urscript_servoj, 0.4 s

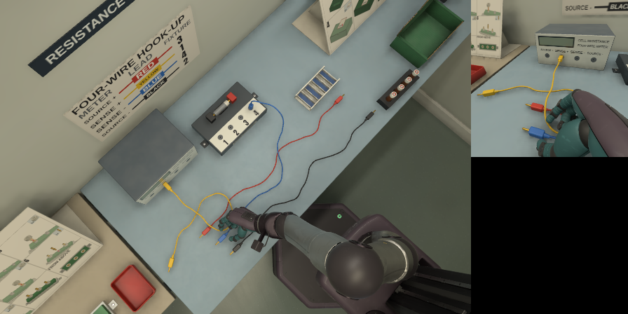R joints -44 35 -18 133 157 41 -108, 425 263 30, 1 62 -79, 100 -1 0, 17, tips 15 24 124, 15 69 126, 6 43 74, -10 40 66, -21 39 60. Torso joints 677. Base. Camera 406 242 1160, 15 -16 -98, -72 -69 0
servoj([-0.7603, 0.6117, -0.3216, 2.3136, 2.7486, 0.7112, -1.8875])
rq_move(210)
set_thumb([0.015, 0.024, 0.124])
set_index([0.015, 0.069, 0.126])
set_middle([0.006, 0.043, 0.074])
set_ring([-0.010, 0.040, 0.066])
set_little([-0.021, 0.039, 0.060])
set_torso([0.677])
set_base([0.000, 0.000, 0.0000])

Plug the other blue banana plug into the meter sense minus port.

servoj([-0.7988, 0.6826, -0.3139, 2.2829, 2.8188, 0.7401, -1.9031])
rq_move(228)
set_thumb([0.016, 0.030, 0.123])
set_index([0.016, 0.062, 0.124])
set_middle([0.006, 0.044, 0.074])
set_base([0.000, 0.000, 0.0001])
